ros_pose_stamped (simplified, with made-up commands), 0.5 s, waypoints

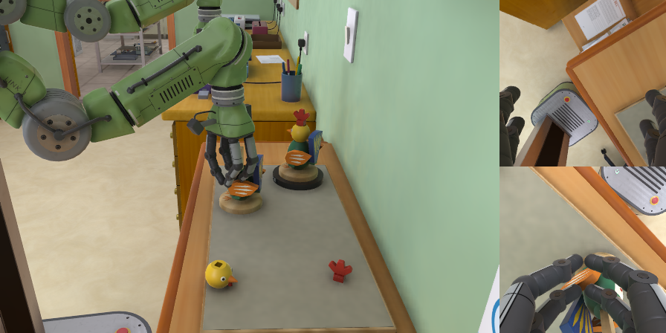R 442 -106 100, 3 -4 -100, -57 82 -5, 1, tips 19 -7 147, 18 10 147, -18 10 147, -18 -9 147. L 442 294 194, 0 0 -100, 74 -67 0, 126, tips 18 74 147, 18 -74 147, -18 -74 147, -18 74 147. Base. Camera 341 -873 492, 16 89 -43, 99 -17 1
right_pose: {position: {x: 0.4418, y: -0.1056, z: 0.1003}, orientation: {x: -0.298, y: 0.954, z: -0.025, w: 0.010}}
right_gripper: {position: 0.0008}
right_thumb: {thumb_x: 0.0186, thumb_y: -0.0067, thumb_z: 0.1470}
right_index: {index_x: 0.0184, index_y: 0.0100, index_z: 0.1465}
right_middle: {middle_x: -0.0184, middle_y: 0.0095, middle_z: 0.1466}
right_ring: {ring_x: -0.0184, ring_y: -0.0092, ring_z: 0.1467}
left_pose: {position: {x: 0.4418, y: 0.2935, z: 0.1938}, orientation: {x: -0.914, y: -0.406, z: 0.001, w: 0.000}}
left_gripper: {position: 0.1261}
left_thumb: {thumb_x: 0.0184, thumb_y: 0.0740, thumb_z: 0.1466}
left_index: {index_x: 0.0184, index_y: -0.0741, index_z: 0.1465}
left_middle: {middle_x: -0.0184, middle_y: -0.0741, middle_z: 0.1465}
left_ring: {ring_x: -0.0184, ring_y: 0.0741, ring_z: 0.1465}
base: {forward: 0.0000, left: 0.0000, turn_left: 0.000}

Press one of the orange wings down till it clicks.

right_pose: {position: {x: 0.4405, y: -0.1051, z: 0.0906}, orientation: {x: -0.298, y: 0.954, z: -0.024, w: 0.010}}
right_gripper: {position: 0.0000}
right_thumb: {thumb_x: 0.0186, thumb_y: -0.0004, thumb_z: 0.1444}
right_index: {index_x: 0.0184, index_y: 0.0021, index_z: 0.1442}
right_middle: {middle_x: -0.0184, middle_y: 0.0016, middle_z: 0.1437}
right_ring: {ring_x: -0.0184, ring_y: -0.0010, ring_z: 0.1442}
left_pose: {position: {x: 0.4414, y: 0.2936, z: 0.1939}, orientation: {x: -0.914, y: -0.406, z: 0.001, w: 0.001}}
base: {forward: -0.0001, left: 0.0000, turn_left: 0.000}
